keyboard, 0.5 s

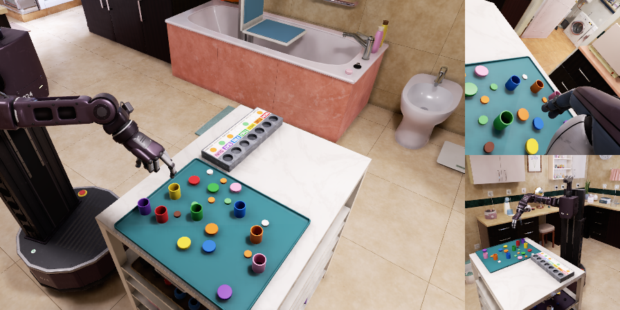R -193 622 631, 0 100 0, 96 0 -29, 81, tips 13 -11 103, 20 89 104, 5 90 105, -9 34 55, -18 33 51. Base. Camera 823, 1 67 74, 100 -1 0

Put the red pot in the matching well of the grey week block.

> a1 f74 s12
